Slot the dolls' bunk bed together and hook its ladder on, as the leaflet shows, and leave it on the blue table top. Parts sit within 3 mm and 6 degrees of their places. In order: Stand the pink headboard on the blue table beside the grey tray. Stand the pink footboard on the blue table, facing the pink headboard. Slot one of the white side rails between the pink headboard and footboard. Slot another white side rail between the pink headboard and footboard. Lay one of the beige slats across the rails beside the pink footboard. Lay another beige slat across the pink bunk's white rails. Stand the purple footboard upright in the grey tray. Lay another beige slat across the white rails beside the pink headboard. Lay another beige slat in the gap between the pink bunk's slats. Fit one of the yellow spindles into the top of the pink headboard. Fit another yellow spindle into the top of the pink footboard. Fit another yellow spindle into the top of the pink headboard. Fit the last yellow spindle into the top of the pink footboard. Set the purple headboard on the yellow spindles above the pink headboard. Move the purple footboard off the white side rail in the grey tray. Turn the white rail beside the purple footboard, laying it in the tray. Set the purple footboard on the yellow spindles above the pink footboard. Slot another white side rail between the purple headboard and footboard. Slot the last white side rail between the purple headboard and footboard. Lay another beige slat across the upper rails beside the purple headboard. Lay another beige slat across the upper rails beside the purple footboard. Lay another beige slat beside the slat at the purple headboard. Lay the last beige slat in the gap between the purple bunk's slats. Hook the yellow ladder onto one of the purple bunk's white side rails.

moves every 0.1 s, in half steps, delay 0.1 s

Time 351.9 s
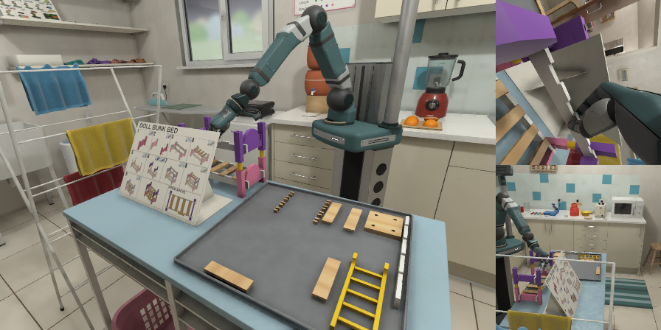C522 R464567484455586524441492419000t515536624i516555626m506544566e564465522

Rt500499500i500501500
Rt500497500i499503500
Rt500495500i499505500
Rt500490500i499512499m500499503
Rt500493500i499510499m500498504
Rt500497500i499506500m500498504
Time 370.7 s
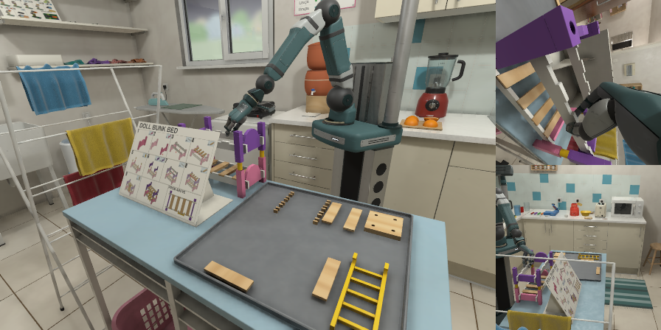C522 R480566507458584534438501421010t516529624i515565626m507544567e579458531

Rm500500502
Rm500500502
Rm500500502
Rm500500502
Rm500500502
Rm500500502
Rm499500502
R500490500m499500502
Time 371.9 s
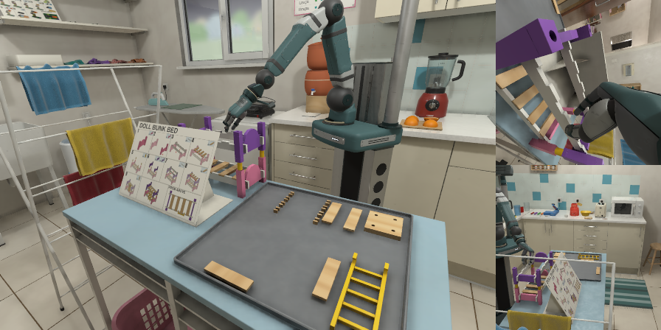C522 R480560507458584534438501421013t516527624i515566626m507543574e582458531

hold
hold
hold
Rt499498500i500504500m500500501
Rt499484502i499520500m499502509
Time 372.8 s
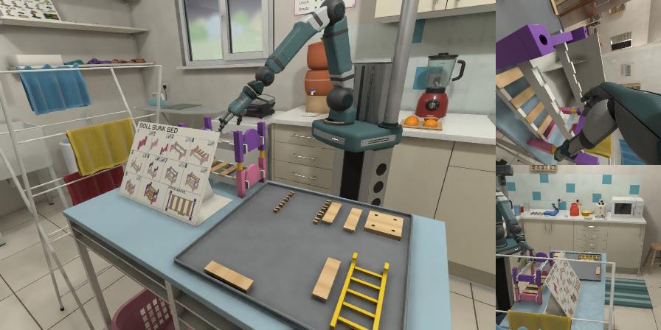C522 R480558507458584534438501421096t515475616i518618615m502600617e584457532

Rt500489491m502527493
Rt501495495m501511496
Rm501506497
R500486500t501507506i500488510m500491508
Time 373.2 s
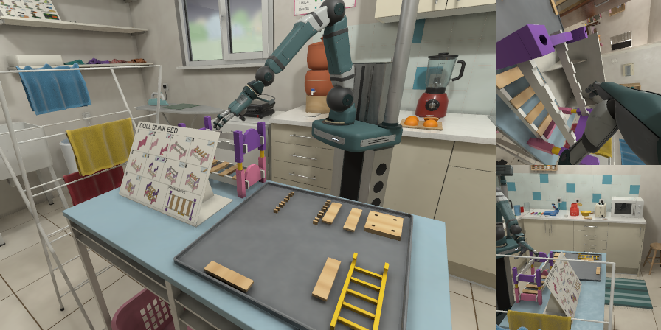C522 R480558507458584534438501421096t515464607i521630607m504629609e584457532

R500460500t500512509
R511444489498500499500t500510508i500496502m500498501
R529444473495498496500t500512507i500493502m500497500
R546454454490498493500t500498499i500498502m500497502
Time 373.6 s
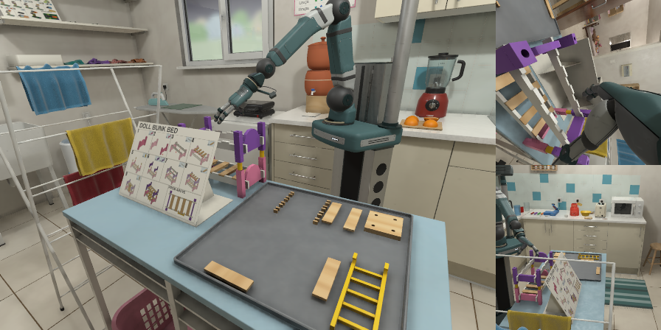C522 R482550505458585533438500421096t515474615i521620614m504622615e589456533

R562470437486498492500t500497498i500499502m500497504
R573488427485496489500t500496498i500500501m500498503
R576502424483494488500t500501501
R574514423483494488500t500511505i500491504m500494502
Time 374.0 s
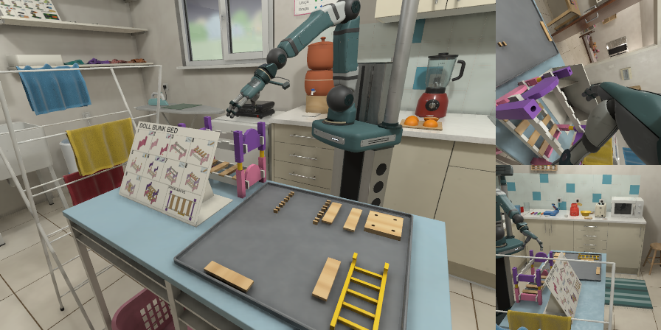C522 R496544491463590523440496420096t515474615i521618617m504619618e600455536

R573524420484494487500t500501500i500499500m500499500
R573532420486494487500t500499500
R572536422487492486500t500496498
R574540423488492486500
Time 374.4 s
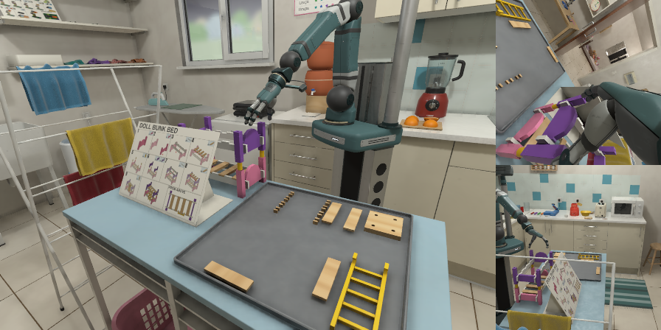C522 R513551473471595511444492418096t515477617i521616617m504617618e602455537

R573544425488492486500m500501500
R573550425488494486500
R572550424489494485500
R571552426491494485500
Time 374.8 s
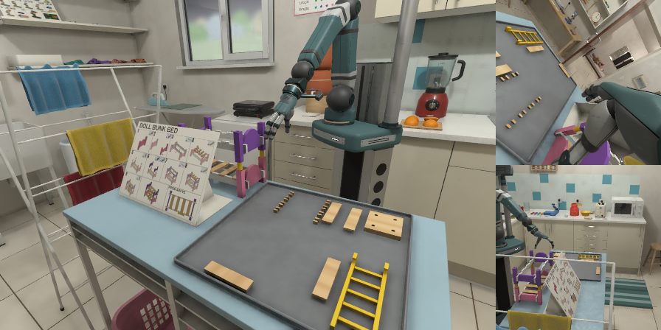C522 R526559460479598503447491416096t515476616i521617617m504618618e599455534

R571554426491494485500
R572556428491494485500
R570556428491494485500
R569558429493494486500
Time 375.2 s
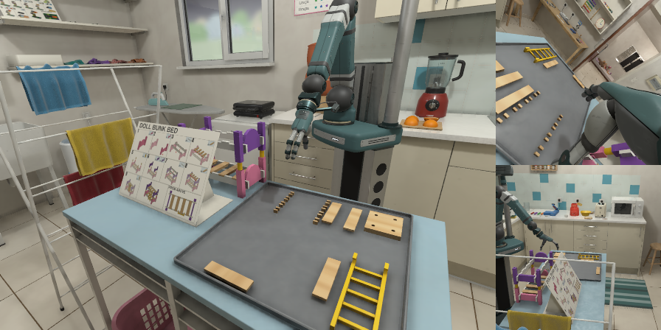C522 R541571444490599496450492414096t515476616i521617617m504618618e592457525

R569558429494496484500
R569558429494496484500
R569558429496496485500
R568558431496498485500
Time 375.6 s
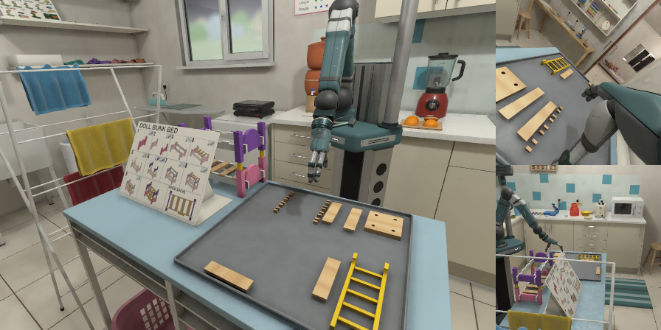C522 R555583429501600493452494413096t515476616i521617617m504618618e588461509

R570560432496498485500
R566560437497498486500
R557562444497500488500
R541558459498500490500
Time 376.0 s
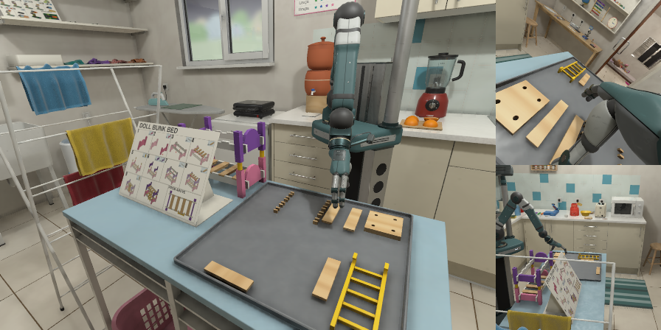C522 R570598414513599491452498412096t515476616i521617617m504618618e587471489

R524550480498500495500
R509534495
hold
R502502501
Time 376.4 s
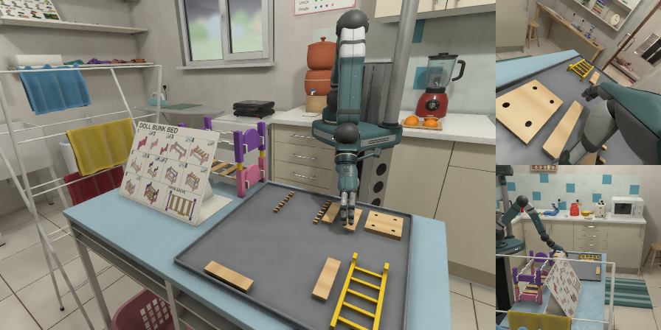C522 R572605411515598490452498412096t515476616i521617617m504618618e586476483

hold
hold
R500518500
R501532498
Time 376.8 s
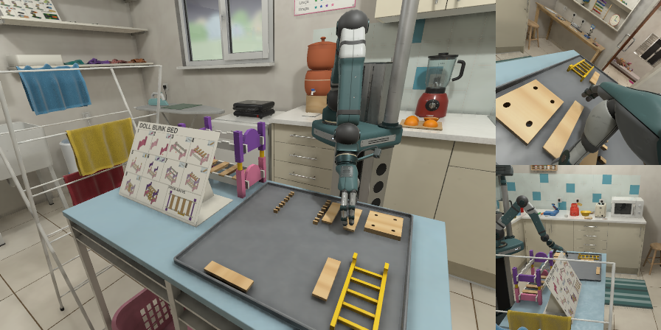C522 R573605411515598490452498412096t515476616i521617617m504618618e586476483

R499532497
R500522500
R499510502
hold
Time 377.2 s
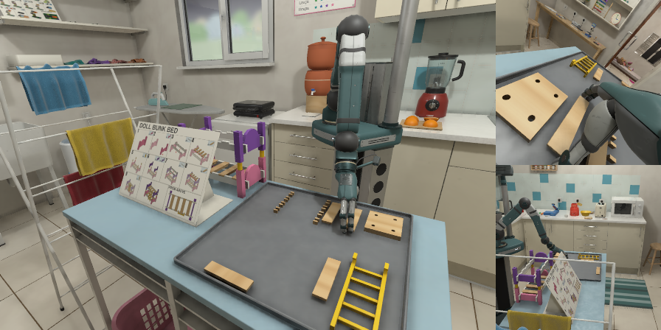C522 R573611411515598490452498412096t515476616i521617617m504618618e585480479

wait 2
Rt500505503i500498502m500495503
hold
Ri500497502m500495503
Ri500496503
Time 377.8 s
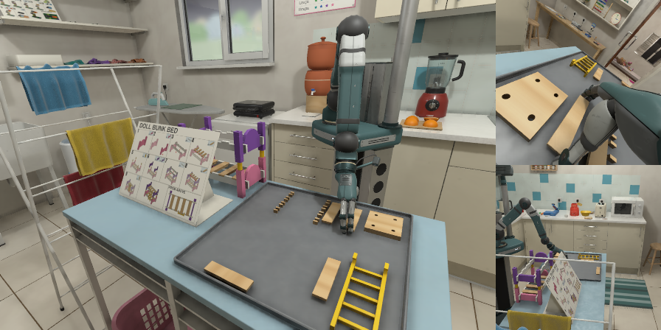C522 R573611411515598490452498412096t515479618i521616618m504615620e585481478

Rt500499499i500499500m500499500
Rt500503501i500497501m500498500
Rt500507502i500495501m500497500
hold
Rt500507502i500495502m500496501
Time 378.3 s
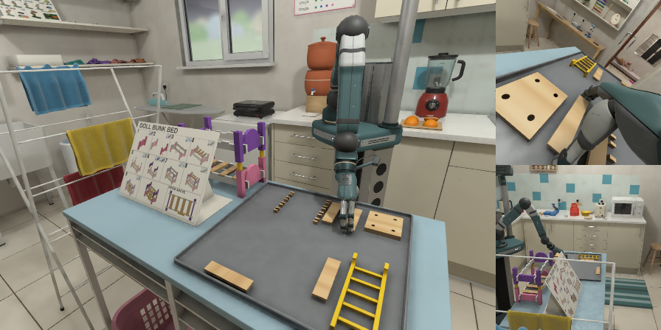C522 R573611411515598489452498412096t515481619i521614619m504614621e585481478

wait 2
Ri501502498
Ri503505498
Ri504506498
Rt500504501i503505497
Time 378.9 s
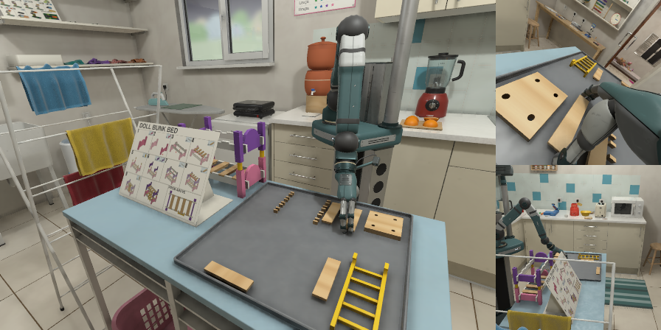C522 R573611411515598489452498412096t515483619i522617617m504614621e585481478

Ri500503498m500495502
Rt499503501
Ri499505497
hold
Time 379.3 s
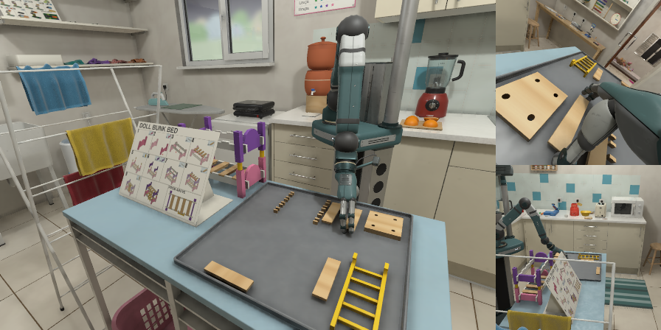C522 R573611411515598489452498412096t516483619i524622615m504614621e585480478

hold
R498482504
R492460508502500501500
R478446521502500505500i500503497
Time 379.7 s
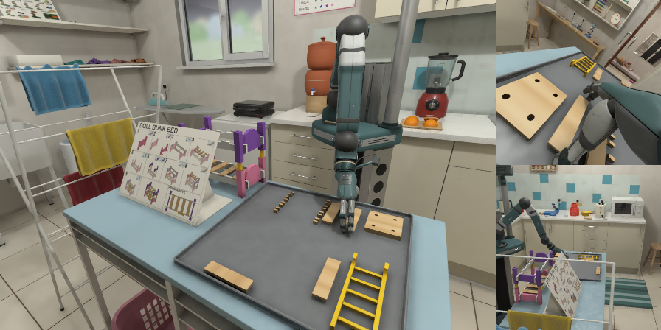C522 R572610411514598490452498412096t515483619i524626612m504614621e585479480

R462442534501500509500
R451436544502500512500i500502498
R444428550503500512500
R441424551503500512500
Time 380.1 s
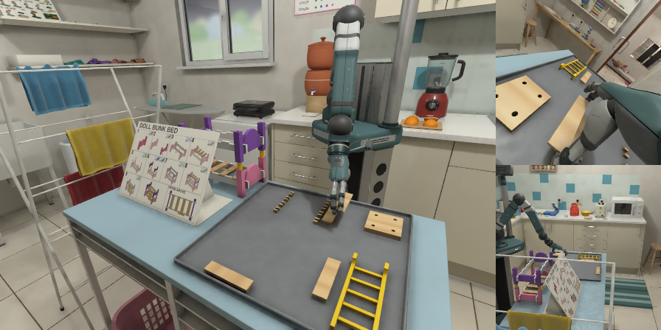C522 R565597418509599490453496412096t515483619i524629609m504614621e585470491

R441426551505500513500
R439428552504500515500
R438430554504502515500
R435430555505502513500
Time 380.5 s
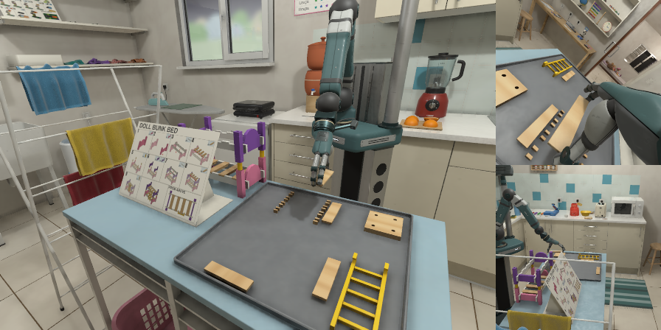C522 R552581429499600493453493412096t515482619i524629609m504614621e587461509

R433434556507502514500
R430438557509502515500
R429440559509502515500
R426442562508504517500
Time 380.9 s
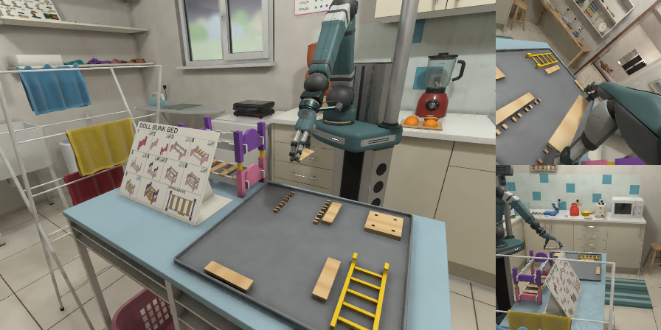C522 R537565443487599498452492412096t515482619i524629609m504614621e593456526

R424448566508504517500
R422454565511504515500
R420458566513504516500
R418462570513504516500
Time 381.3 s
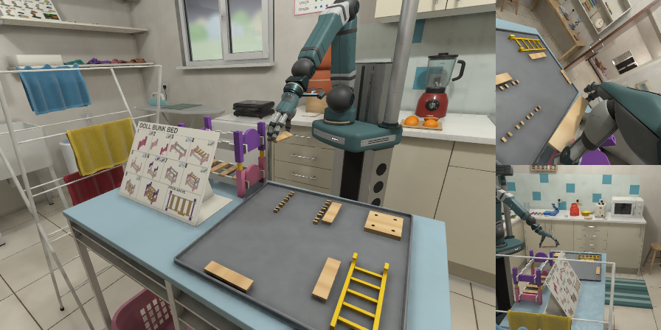C522 R521554456476597505451492413096t515482619i524629609m504614621e597455533

R417468571513504514500
R416474571515504515500
R417480571515502515500
R423492567514502513500
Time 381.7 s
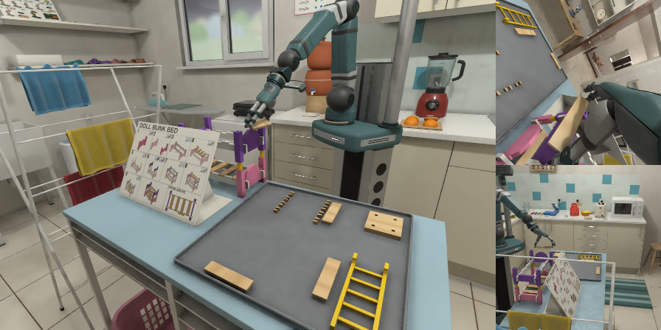C522 R506548469467593514450495414096t515482619i524629609m504614621e597455534

R434510559512502512500
R452536541509502508500
R475556522
R489554511
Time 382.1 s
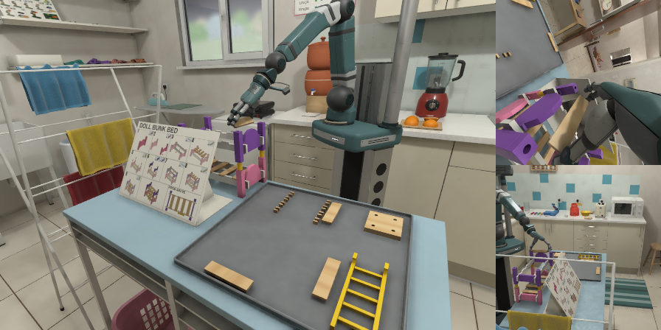C522 R493550480460589522449498414096t515482619i524629609m504614621e592456531

R496542505
R499524502
hold
hold
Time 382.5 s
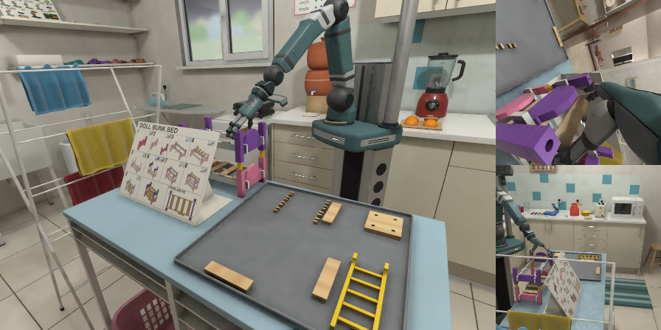C522 R491559482460589523448499414096t515482619i524629609m504614621e586457529

hold
R503506499499498502500
R505514498498498504500
R503516499
R502514501
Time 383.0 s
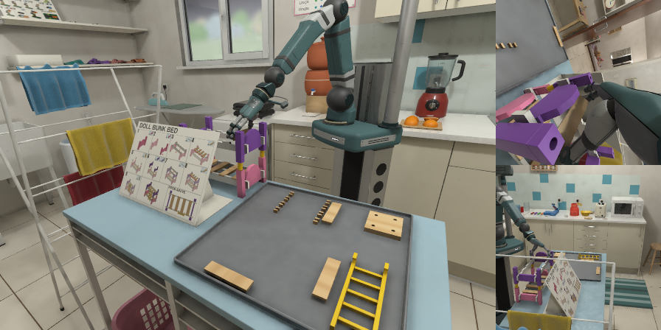C522 R492561481458588522449497414096t515482619i523629609m504614621e586457528

R499508502503500499500
R499504502
R500502500502500496500
R502502501
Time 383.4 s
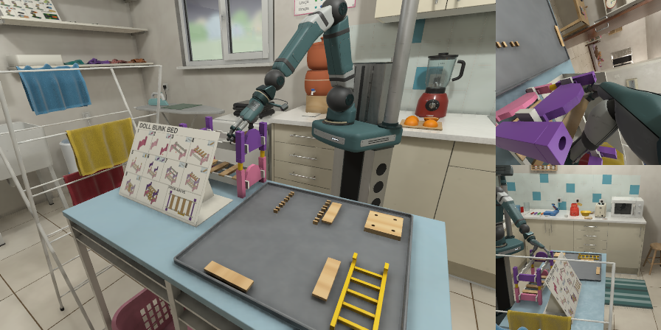C522 R492563482459588523449498414096t515482619i523629610m504614621e584457528

R500502500503500499500
R500502500503500497500
R500502500
R498502499501500498500
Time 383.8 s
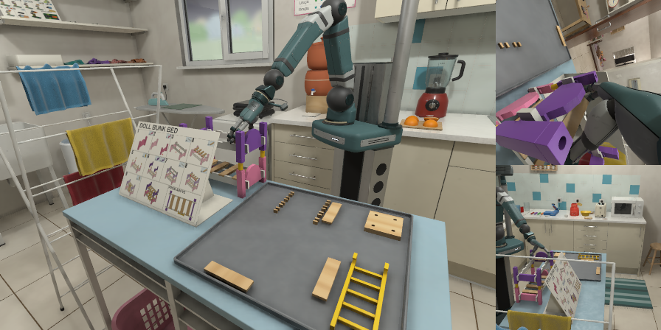C522 R492563482461589524449501414096t515482619i523629610m504614621e584458527

R498504499501500498500
R498506499
R500508500503500499500
R499508502
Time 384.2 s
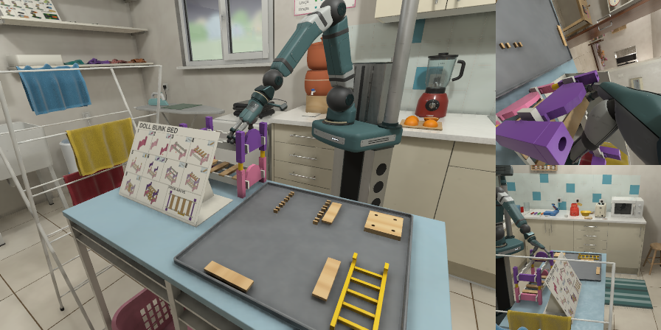C522 R492564482462589524449501414096t515482619i524629610m504614621e583458527

R497510501
R497510501
R497510501i500500501
R497510501i500499501
